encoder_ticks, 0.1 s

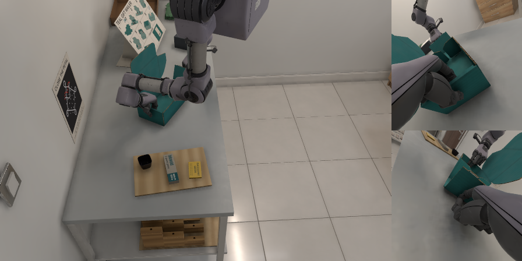R joints -1 21 64 73 -74 -110, 308 -299 2, 3 18 -98, 15 97 19, 0, tips 33 78 94, 26 109 122, 5 40 64, -11 38 59, -27 36 54. L joints -1 -11 82 32 -85 -99, 333 72 53, 0 -10 -100, 9 99 -10, 3, tips 14 -36 124, 21 -54 124, 5 -54 124, -12 -44 57, -28 -40 51. Torso joints 774. Base. Camera -338 1004 1110, 30 -62 -72, -91 -42 -2
2039,2284,2774,2882,1204,796,0,33,78,94,26,109,122,5,40,64,-11,38,59,-27,36,54,2031,1928,2981,2415,1081,918,3,14,-36,124,21,-54,124,5,-54,124,-12,-44,57,-28,-40,51,774,0,0,2048

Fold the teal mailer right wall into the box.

2029,2294,2793,2916,1191,800,0,33,78,94,26,111,121,5,40,64,-11,37,59,-27,36,55,2035,1933,2950,2424,1098,909,0,21,-78,101,19,-35,115,5,-36,114,-12,-43,56,-28,-40,51,773,0,0,2048
